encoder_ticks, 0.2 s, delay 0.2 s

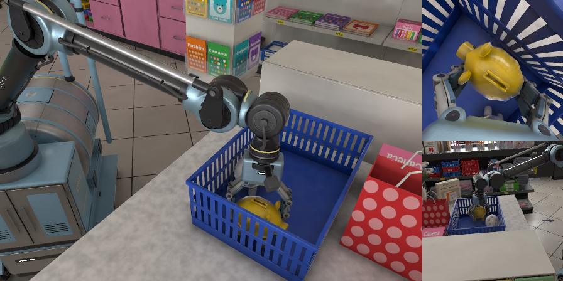R joints -59 46 104 -10 87 78, 765 745 795, 17 -5 -98, -33 -94 -1, 104. Camera 1239 546 1392, -78 14 -61, 17 98 1
1382,2576,3237,1929,3039,2939,104

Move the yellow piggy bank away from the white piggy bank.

1381,2579,3246,1929,3039,2938,72
